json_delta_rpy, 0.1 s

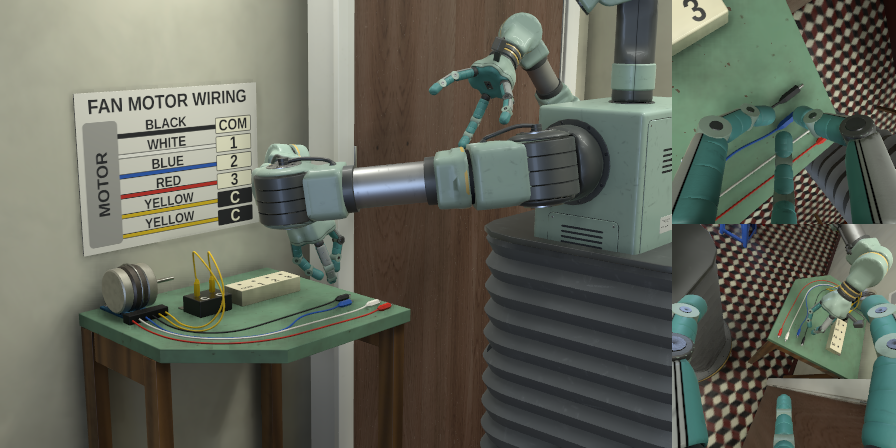R 391 -70 354, -6 77 -63, 100 4 -5, 142, tips 0 -82 147, 71 41 147, -71 41 147. L 543 152 65, 0 -43 -90, 0 -90 43, 21, tips 0 18 146, 16 -9 146, -16 -9 147. Base. Camera -655 1325 534, 69 -69 -22, -71 -71 0

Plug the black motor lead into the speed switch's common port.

{"left": {"position": {"x": 0.2, "y": -5.8, "z": -4.5}, "rotation": {"roll": 2.1, "pitch": 0.1, "yaw": -0.5}, "grip": 0.15}}
